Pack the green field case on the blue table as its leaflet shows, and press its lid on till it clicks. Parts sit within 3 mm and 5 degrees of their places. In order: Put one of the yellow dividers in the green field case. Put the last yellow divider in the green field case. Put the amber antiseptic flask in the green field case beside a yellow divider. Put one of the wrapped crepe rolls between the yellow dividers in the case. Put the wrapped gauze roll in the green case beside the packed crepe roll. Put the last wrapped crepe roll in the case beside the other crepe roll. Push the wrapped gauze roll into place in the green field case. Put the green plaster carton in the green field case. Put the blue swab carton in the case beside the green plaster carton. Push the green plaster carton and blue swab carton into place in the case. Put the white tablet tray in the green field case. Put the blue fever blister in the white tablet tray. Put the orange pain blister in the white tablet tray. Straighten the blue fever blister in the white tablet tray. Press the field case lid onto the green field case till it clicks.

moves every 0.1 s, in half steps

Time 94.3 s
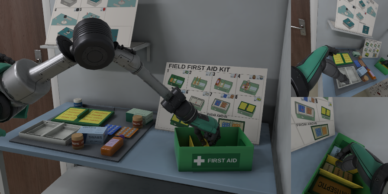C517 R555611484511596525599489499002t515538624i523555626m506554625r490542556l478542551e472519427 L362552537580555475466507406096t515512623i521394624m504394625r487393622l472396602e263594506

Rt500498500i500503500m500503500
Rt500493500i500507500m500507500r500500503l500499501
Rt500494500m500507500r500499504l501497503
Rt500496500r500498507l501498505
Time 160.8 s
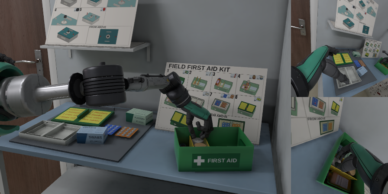C517 R548607489500600500600500499012t515533625i523560625m506560625r490541566l479539559e478542417 L362552537580555475466507406096t515512623i521394624m504394625r487393622l472396602e262593506

R500492500
hold
hold
R502492499499500503500t500498499i500503500m500503500
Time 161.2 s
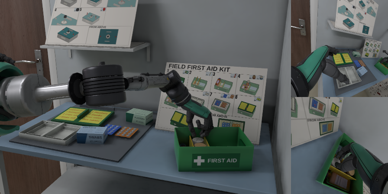C517 R548606489501600500600499499012t515533625i523560625m506560625r490541566l479539559e478542417 L362552537580555475466507406096t515512623i521394624m504394625r487393622l472396602e262593506

R501486497t500492499i500508500m500508500
R501486482t500487500i500513500m500513500
R499490468i500511500m500511500
R500492456
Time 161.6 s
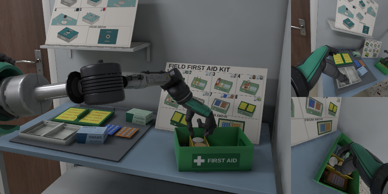C517 R548603486499600500600501499034t514522624i523572625m506572625r490541566l479539559e477540415 L362552537580555475466507406096t515512623i521394624m504394625r487393622l472396602e262593506

R499494459
R499496474
hold
R500500500
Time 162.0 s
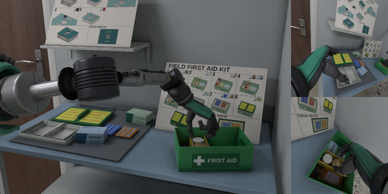C517 R548603480500600500600500499039t514520625i523574625m506574625r490541566l479539559e475537411 L362552537580555475466507406096t515512623i521394624m504394625r487393622l472396602e262593506

hold
Rt501505500i500498500m500498500
R499498512t501510500i500492500m500492500
R499496522t500513500i500489500m500488500
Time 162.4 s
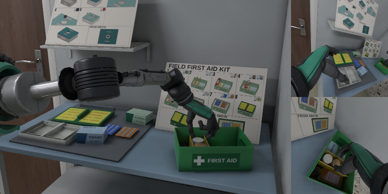C517 R548603481499600500600501499032t515524625i523571625m506571625r490541566l479539559e475537412 L362552537580555475466507406096t515512623i521394624m504394625r487393622l472396602e262593506

R498496529t500505500i500489500m500489500
R498496525t500504500i500495500m500495500
R498496516t500501499i501500500m501500500
R501498506t501507498i500499499m500499499r500500498l500500499
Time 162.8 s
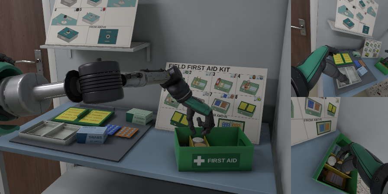C517 R548602486499600500600501499015t515531625i524562625m506562625r490541566l479539559e477539415 L362552537580555475466507406096t515512623i521394624m504394625r487393622l472396602e262593506

Rt500502500i500498500m500498500r500499500l499500500
Rt500502500i499498500m500498500
Rt500504499i499497500m500497499r500500498l500501498
R499498498501500497500t500499500i500499500m500500501r499500500l501500500
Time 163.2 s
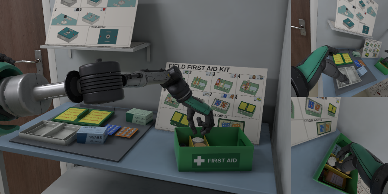C517 R548602486499600500600501499010t515535624i523560625m506560625r490540566l478539559e477540415 L362552537580555475466507406096t515512623i521394624m504394625r487393622l472396602e262593506

R499500498i501500500m500501500r500500501
R500508500m500501501
R498520501l500500501
R498526501
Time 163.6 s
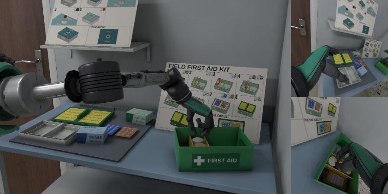C517 R548604486500600500600500499011t515534624i524560625m506560625r490540566l479539559e477540415 L362552537580555475466507406096t515512623i521394624m504394625r487393622l472396602e262593506

R500526500
R500520500
R499512498
R499506498
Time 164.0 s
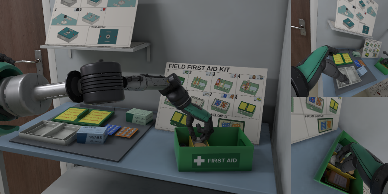C517 R548608487501600500600499499011t515534624i524560625m506560626r490540566l479539560e477540416 L362552537580555475466507406096t515512623i521394624m504394625r487393622l472396602e262593506

hold
hold
R501504502t499500501
hold
R502504504
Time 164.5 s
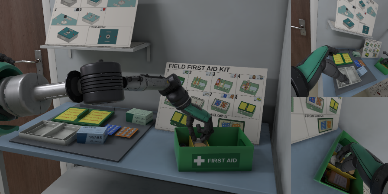C517 R548608487501600500600499499011t515534625i524560625m506560626r490540566l479539560e477540416 L361552537580555475466507406096t515512623i521394624m504394625r487393622l472396602e262593506

Rt500499500
hold
R501504502
R502504504
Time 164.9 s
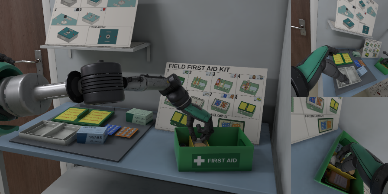C517 R548608487500600500600500499011t514534624i524560625m506560626r490540566l479539560e478541416 L362552537580555475466507406096t515512623i521394624m504394625r487393622l472396602e262593506

Rt501499500
hold
R500504504t502499500
hold
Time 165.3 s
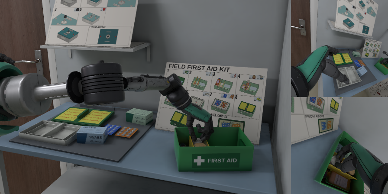C517 R548608487500600500600500499011t514533624i524560625m506560625r490540566l479539560e478541416 L361552537580555475466507406096t515512623i521394624m504394625r487393622l472396602e262593506

R500502504
R502502504t502499501
R502502504t502499501
Rm500501500
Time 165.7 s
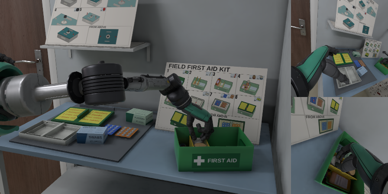C517 R548608488500600500600500499012t515533625i524560625m506560626r490540566l479539560e478541417 L361552537580555475466507406096t515512623i521394624m504394625r487393622l472396602e262593506

R500504504
hold
R502504504
R502504504
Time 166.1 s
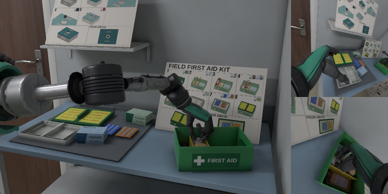C517 R548608488500600500600500499012t515533625i524560625m506561625r490540566l479539560e478542417 L361552537580555475466507406096t515512623i521394624m504394625r487393622l472396602e262593506

Rt502500500
R502504504
R502504504
hold
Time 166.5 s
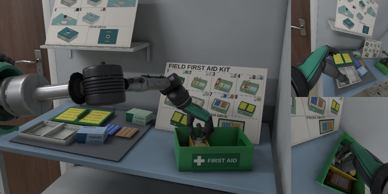C517 R548608489500600500600500499012t515533625i524560625m506561625r490540566l479539560e478542418 L361552537580555475466507406096t515512623i521394624m504394625r487393622l472396602e262593506

R500504504t502500500
hold
R502502504
R501492502t502500500
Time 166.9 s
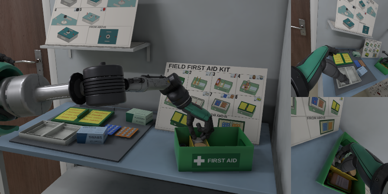C517 R548608489500600500600500499012t516533624i524560625m506561625r490540566l479539560e478542418 L361552537580555475466507406096t515512623i521394624m504394625r487393622l472396602e262593506

R501484502
R500484500500500500500
R500492500t499500500
Rt498500500
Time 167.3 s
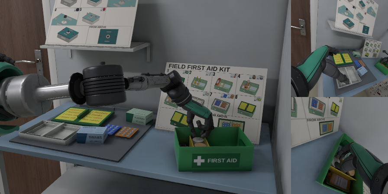C517 R549606489500600500600500499012t516533624i524560625m506561625r490540566l479539560e478542418 L362552537580555475466507406096t515512623i521394624m504394625r487393622l472396602e262593506

hold
R500498500t499497500i500503500m500503500
R500492500t500492500i500509500m500508500
R498484496t500487500i500514500m500513500
R499484483t500489500e493494484
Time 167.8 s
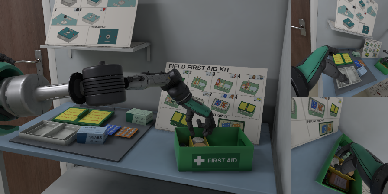C517 R548604489500600500600500499032t515524625i524571625m506571625r490540566l479539560e478542417 L362552537580555475466507406096t515512623i521394624m504394625r487393622l472396602e262593506

R499490468
R501494458
R501494458
R498496472
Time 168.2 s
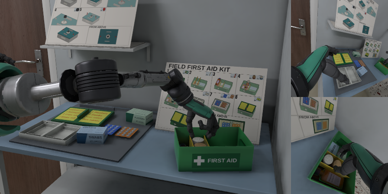C517 R548603481500600500600500499040t515519624i524574625m506574625r490540566l479539560e476538412 L362552537580555475466507406096t515512623i521394624m504394625r487393622l472396602e263594506

hold
R500500500
hold
R500498500 L500498500
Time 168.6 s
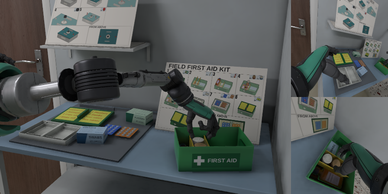C517 R548603481500600500600500499040t515519624i524574625m506574625r490540566l479539560e475538411 L362552537580555475466507406096t515512623i521394624m504394625r487393622l472396602e263594506

R500488500e502488499 L499488498e496486495
R499472498e501470497 L498470496502500499500e493466490
R499454498502500499500e502454495 L498452495e492448486
R499446498e502450495 L498444495e495440489
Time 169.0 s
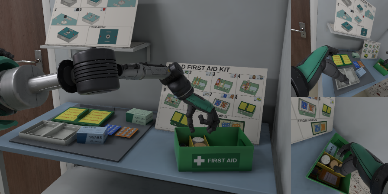C517 R548596481500600501600500499040t515519624i524574625m506574625r490540566l479539560e475532411 L361545536580555476466508406096t515512623i521394624m504394625r487393622l472396602e262588505

R499444498e503452497 L499444498e498440490
R500452500e503458497 L501454502e497446488
R501460502e504462498 L501462502e497452484
R501460502e504462498 L500460500e498452486
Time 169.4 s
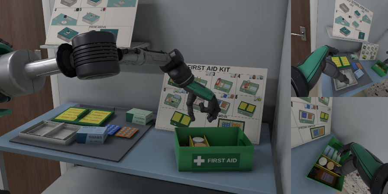C517 R548586481500600501600500499040t515519624i524574625m506574625r490540566l479539560e476524410 L362535536580555476466508406096t515512623i521394624m504394625r487393622l472396602e261576503

R500458500e504460498 L500458500e498452486
R499460498e504460498 L499460503e498452486
R500468500e504462500 L499468503e496456482
R500480500498500501500e503470503 L500482504498500501500e496466482
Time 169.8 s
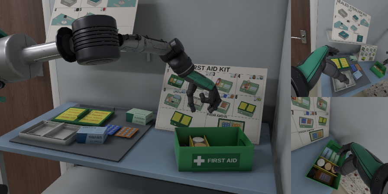C517 R548579480500600501600500499040t515519624i524574625m506574625r490540566l479539560e476515410 L362528536580555476466508406096t515512623i521394624m504394625r487393622l472396602e261567500

Re502482504
R499502503 L501502502
hold
hold
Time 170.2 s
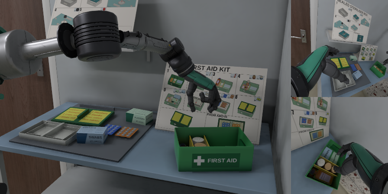C517 R548579481500600500600500499040t515519624i524574625m506574625r490540566l479539560e477513410 L362528537580555475466507406096t515512623i521394624m504394625r487393622l472396602e260565498

hold
R483500521499494498500t500495500i500505500m500505500
R464506547499488498500t500490500i500510500m500510500
R446514575497480497500t500485500i500515500m500515500
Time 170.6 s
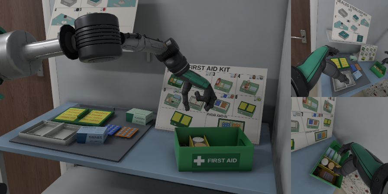C517 R544580487501600499600499505053t515513625i524581625m506581625r490540566l479539560e477514411 L362528536580555475466507406096t515512623i521394624m504394625r487393622l472396602e260565498

R438518587494472496500t500483500i500516500m500516500
R434520591491466495500
R433520589491464495500
R433520589491464495500
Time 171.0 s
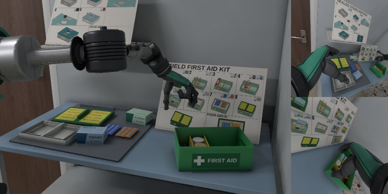C517 R531584505505600494596497528081t515498625i524595625m506595626r490540566l479539560e480522418 L362528537580555475466507406096t515512623i521394624m504394625r487393622l472396602e260565499

R433522589491464495500
R431522590493464494500
R433524589493462494500
R435524590491462495500
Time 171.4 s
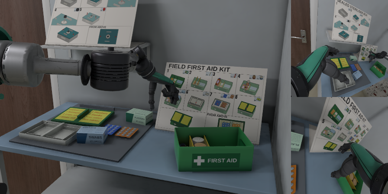C517 R517589523511599490585496552082t515498625i524595625m506595625r490540566l479539560e481535428 L362528537580555475466507406096t515512623i521394624m504394625r487393622l472396602e260565499

R436524592490464493500
R438524591490464493500e484550571
R439526593493464494500
R442526594494466496500
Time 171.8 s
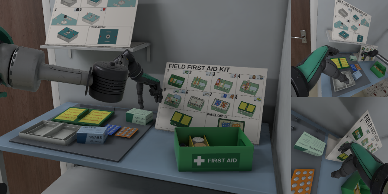C517 R505594542517598487569498572082t515498625i524595625m506595625r490540566l479539560e477546443 L362528537580555475466507406096t515512623i521394624m504394625r487393622l472396602e261565499

R443528593494466496500
R450528593494470496500
R457534585497474497500
R472542559499484498500
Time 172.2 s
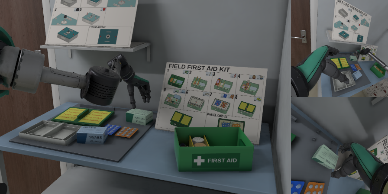C517 R495600561522597486553500585082t515498625i524595625m506595625r490540566l479539560e470553459 L362528537580555475466507406096t515512623i521394624m504394625r487393622l472396602e260565499

R487544530500492500500
R497530508
R502512499
hold
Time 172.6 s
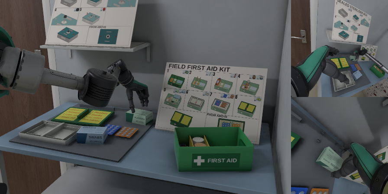C517 R495605563522597486551500586082t515498625i524595625m506595625r490540566l479539560e467555463 L362528537580555475466507406096t515512623i521394624m504394625r487393622l472396602e260565499

hold
hold
R500498500e494512501
Re486526502 L500500500
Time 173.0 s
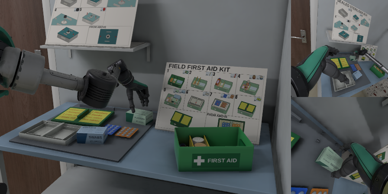C517 R495605563522597487552500586082t515498625i524595625m506595625r490540566l479539560e466556463 L362528537580555475466507406096t515512623i521394624m504394625r487393622l472396602e260565499

Re479536503
Re477538504
R500500500e474538505
Re472536506
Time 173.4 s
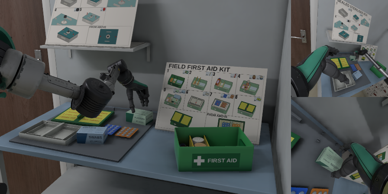C517 R495605563522597487551500586082t515498625i524595625m506595625r490540566l479539560e462563463 L362528537580555475466507406096t515512623i521394624m504394625r487393622l472396602e260565498

Re469536509
R502500499501500497500e467534510
Re476522506
hold
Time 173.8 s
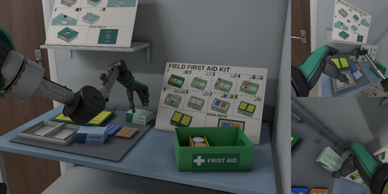C517 R495605563522597487551500586082t515498625i524595625m506595625r490540566l479539560e456570465 L362528537580555475466507406096t515512623i521394624m504394625r487393622l472396602e260565498

hold
hold
R498510501498500501500
R495522504
R495528504
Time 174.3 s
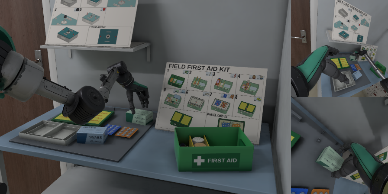C517 R494607563522597486551500586082t515498625i524595625m506595625r490540566l479539560e455570466 L362528537580555475466507406096t515512623i521394624m504394625r487393622l472396602e260565498

R498526501
R500522500
R500516500
R500508500
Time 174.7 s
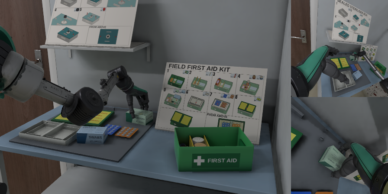C517 R494612563522597486551500586082t515498625i524595625m506595625r490540566l479539560e454571466 L362528537580555475466507406096t515512623i521394624m504394625r487393622l472396602e260565498

hold
hold
hold
Rt500504500i500494500m500495500
hold
